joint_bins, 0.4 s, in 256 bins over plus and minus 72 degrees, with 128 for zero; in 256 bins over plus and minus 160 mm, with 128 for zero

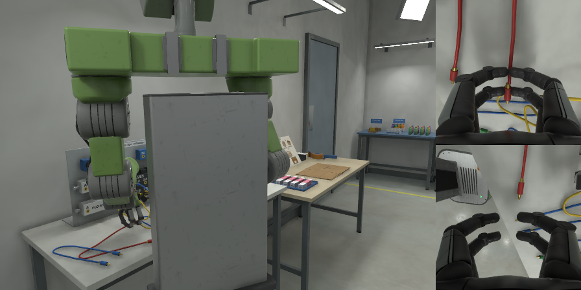R joints -31 -23 77 46 43 -125 65, 424 5 80, 0 -1 -100, 99 16 0, 26, tips 18 -20 130, 18 21 130, -18 21 131, -18 -21 131. L joints -9 7 41 52 42 -123 -103, 549 126 41, 0 0 -100, 90 44 0, 0, tips 18 8 132, 18 -8 131, -18 -12 129, -18 11 129. Torso joints 801. Base. Camera -706 204 578, 92 -35 -16, -36 -93 -2

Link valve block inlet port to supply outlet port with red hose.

119 153 111 112 122 140 130 52 128 128 128 128 128 128 128 128 128 128 128 128 142 157 114 105 121 140 144 0 128 128 128 128 128 128 128 128 128 128 128 128 128 128 128 128
